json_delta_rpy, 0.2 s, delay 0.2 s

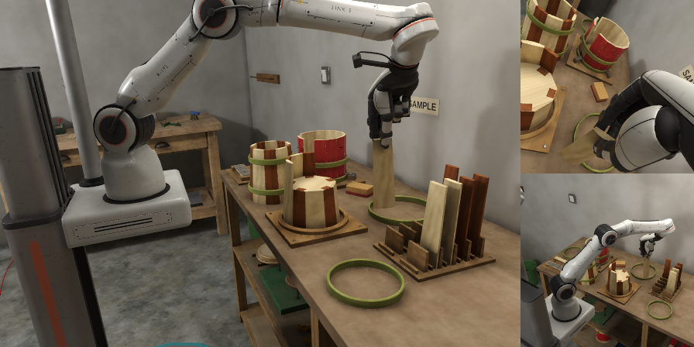R 691 -166 261, 0 -4 -100, 29 96 -3, 6, tips 21 53 176, 34 81 178, 9 80 178, -15 61 80, -31 59 73. Base. Camera 126 -1004 494, 25 92 -30, 96 -29 -8

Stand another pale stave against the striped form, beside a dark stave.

{"arm": {"position": {"x": -3.6, "y": 18.9, "z": -1.3}, "rotation": {"roll": -0.1, "pitch": -0.1, "yaw": 12.5}, "grip": 0.00}}
